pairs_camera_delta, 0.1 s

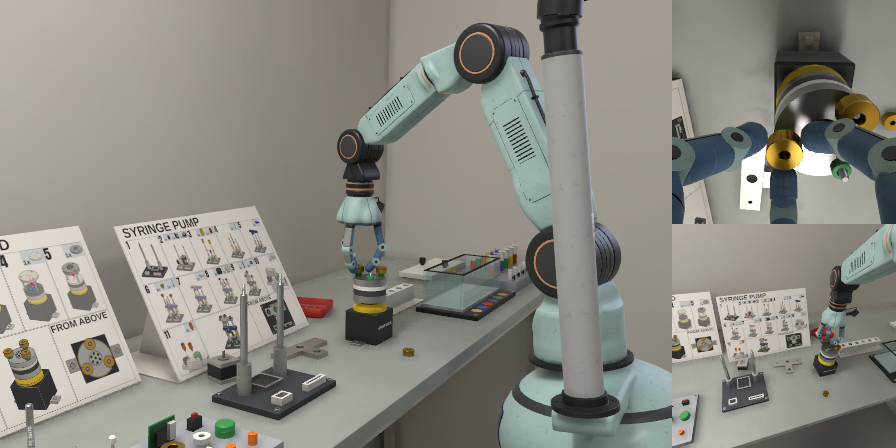R 48 88 1460, -1 99 14, 50 12 -86, 25, tips 0 -20 146, 18 10 147, -18 10 146. Base. Camera 1340, 1 -99 -13

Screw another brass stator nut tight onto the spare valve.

position x=+0 y=+0 z=+0 rotation rx=+0.1 ry=-6.4 rz=-0.9 grip=-20 thumb thumb_x=+0 thumb_y=+3 thumb_z=+0 index index_x=-5 index_y=-3 index_z=+0 middle middle_x=+3 middle_y=-2 middle_z=+0 | base forward=+0 left=+0 turn_left=+0.0
